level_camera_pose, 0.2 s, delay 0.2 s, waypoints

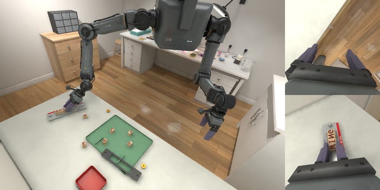R -472 739 709, -62 64 -45, -58 2 82, 25. L 406 603 473, -11 99 -8, 15 10 98, 94. Base. Camera 1580, 6 63 78, 100 -10 0
R382685427438564455442502582025 L602651368489599492515510598094 B500500500

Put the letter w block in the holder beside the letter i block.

R382685427438564455442502582036 B500499500
